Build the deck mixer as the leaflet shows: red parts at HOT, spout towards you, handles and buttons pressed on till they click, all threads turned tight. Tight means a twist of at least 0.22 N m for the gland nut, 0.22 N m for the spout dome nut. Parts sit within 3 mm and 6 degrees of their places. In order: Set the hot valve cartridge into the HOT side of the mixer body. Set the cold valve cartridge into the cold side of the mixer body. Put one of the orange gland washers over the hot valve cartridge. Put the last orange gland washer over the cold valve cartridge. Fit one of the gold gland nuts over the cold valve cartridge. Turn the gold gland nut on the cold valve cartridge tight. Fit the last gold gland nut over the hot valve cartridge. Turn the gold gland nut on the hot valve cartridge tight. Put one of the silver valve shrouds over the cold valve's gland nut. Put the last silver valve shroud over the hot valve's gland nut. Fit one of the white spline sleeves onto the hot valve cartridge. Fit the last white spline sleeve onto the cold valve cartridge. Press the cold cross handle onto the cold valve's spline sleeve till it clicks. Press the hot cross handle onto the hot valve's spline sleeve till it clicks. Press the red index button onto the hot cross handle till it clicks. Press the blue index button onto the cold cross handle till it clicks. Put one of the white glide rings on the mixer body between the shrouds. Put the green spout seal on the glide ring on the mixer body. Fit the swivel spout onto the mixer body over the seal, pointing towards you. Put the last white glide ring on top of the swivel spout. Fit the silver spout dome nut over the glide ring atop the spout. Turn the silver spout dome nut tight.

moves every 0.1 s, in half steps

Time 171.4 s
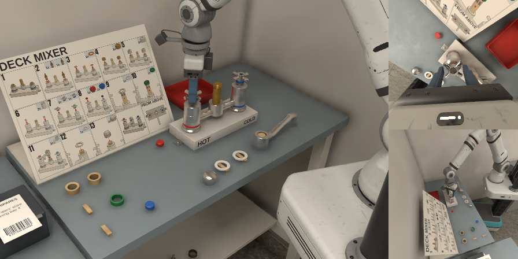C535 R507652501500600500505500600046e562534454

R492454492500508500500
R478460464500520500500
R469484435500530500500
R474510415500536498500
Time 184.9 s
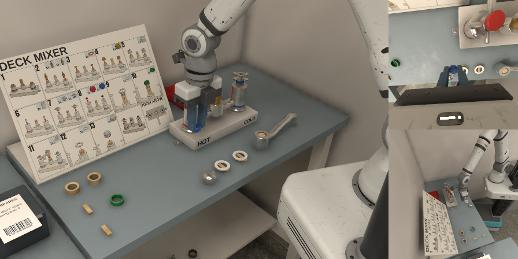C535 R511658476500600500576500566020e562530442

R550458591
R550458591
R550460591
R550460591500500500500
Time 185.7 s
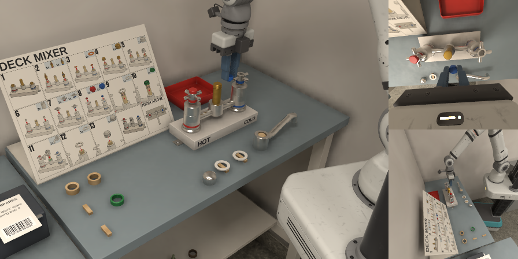C535 R533643515500600500576500566020e577527455

R550490591
R542500578
R535508560
R519510533
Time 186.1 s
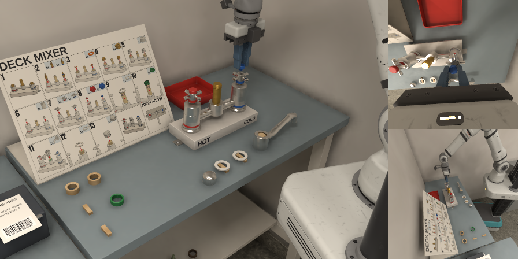C535 R541643530500600500576500565020e580531463

R507512512
hold
hold
hold
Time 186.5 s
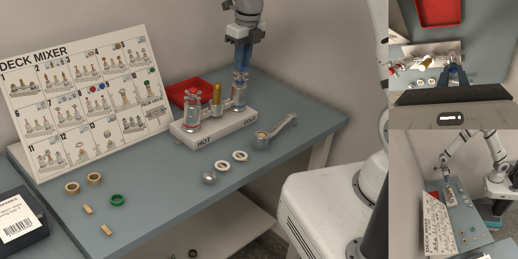C535 R542644530500600500576500566020e580532465

R499506498
R498514500
R500516500
R500514500
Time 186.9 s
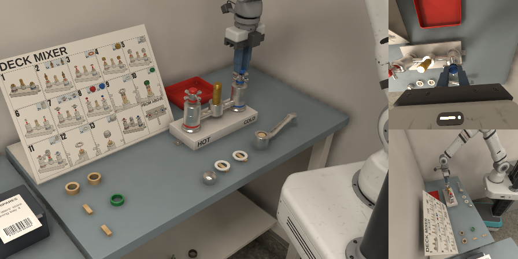C535 R542647530500600500576500566020e579533466

R500514498
R500516498
R500516500
R500520500
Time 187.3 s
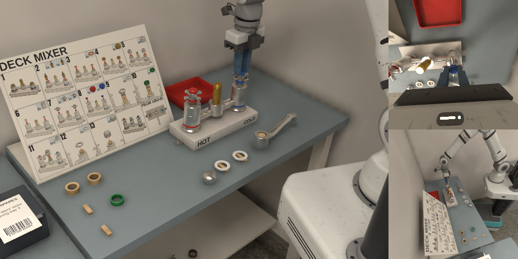C535 R542648530500600501576500566020e579533466

R500526500
R500528500
hold
hold
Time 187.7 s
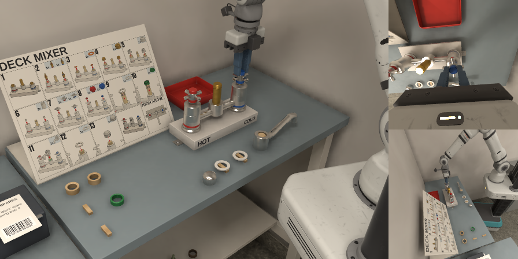C535 R542649530500600501575500566020e579533467

R500528498
hold
R500524498
R500510498
R500498498
R500494498
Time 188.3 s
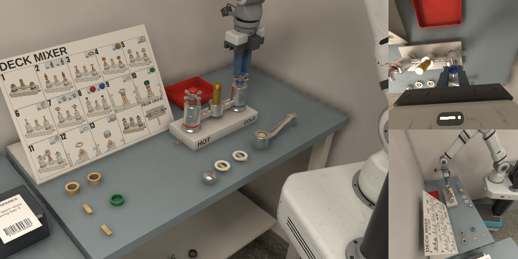C535 R541649530500600500575500566020e579533466

hold
hold
R500494500500500500510
hold
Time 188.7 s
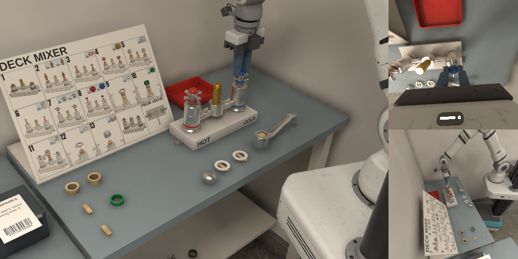C535 R541649530500600500575500566022e579533466

hold
hold
hold
hold
hold
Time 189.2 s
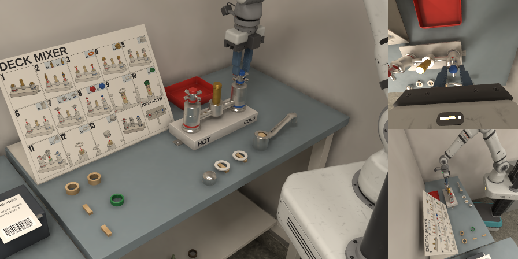C535 R541648530500600500575500566030e579533466

R501480488500504500524
R501464471500506500500
R500472440500510500500
R499496413500512500500
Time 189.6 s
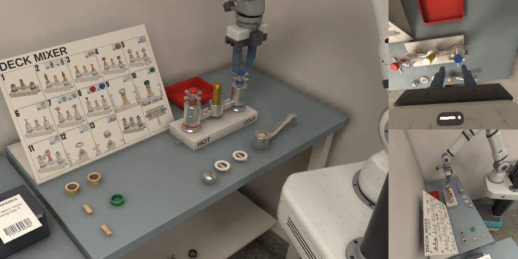C535 R542643524500600500578500562040e581529460

R497524403498514500500
R499542405498514500500
R498562415500514500500
R499572421500514500500
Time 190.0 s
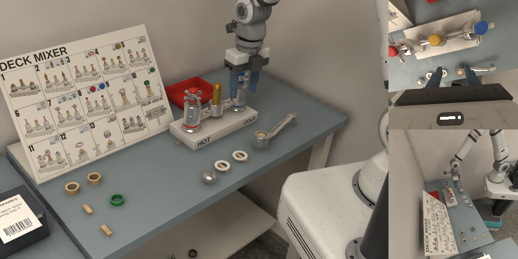C535 R541653503500600500585500553054e580526453

R498576423500514500500
R498576423500514500500
R500574426500514500500
R499570428498514500500
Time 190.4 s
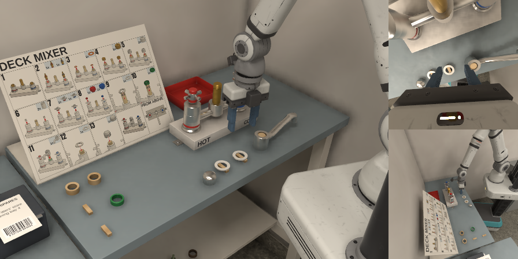C535 R540667489500600501589500545054e573529453

R499560438498512500500
R499548452500510500500
R500526473
R500508490
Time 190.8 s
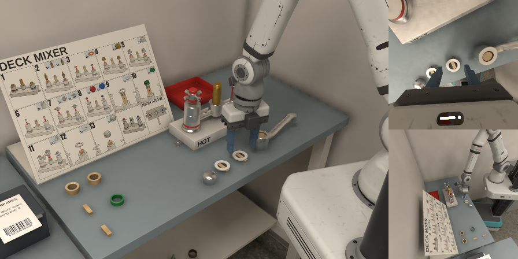C535 R540677478500600500592500539054e566533454

hold
hold
R500514500
R500528500
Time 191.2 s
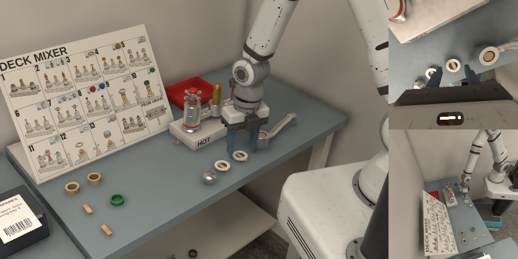C535 R540679478500600500592500539054e565533455

R500532500
R500526500
hold
R500504500
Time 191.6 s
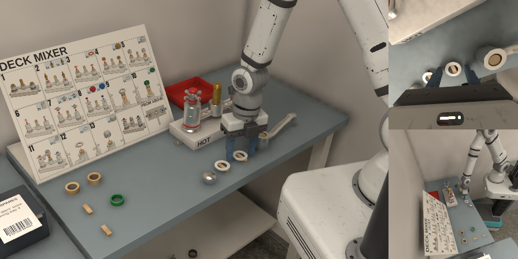C535 R540684478500600500592500539054e562537458

R500500500
hold
R500500500500500500477
hold
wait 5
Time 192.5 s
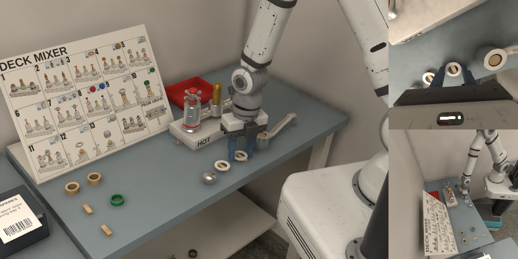C535 R540684478500600500592500539042e562537458

hold
hold
hold
R500500500500500500491
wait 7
R499480506
R495458513
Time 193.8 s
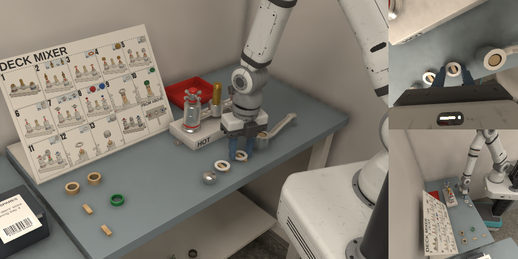C535 R540683479500600500592500539037e563536457

R488440530
R480430547
R473422561
R469414567
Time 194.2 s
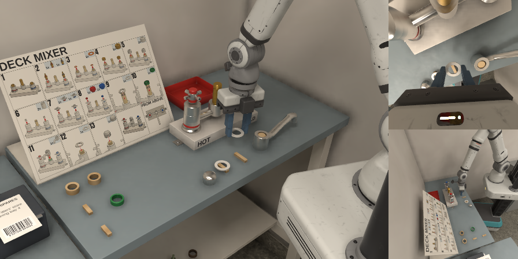C535 R536668488500600500592500539037e570530454

R471412569
R470412571
R467420574
R465434576
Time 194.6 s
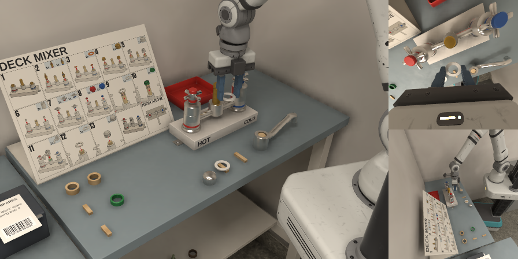C535 R530650503500600500592500539037e575527452

R468466572
R472496565
R484512539
R495512513
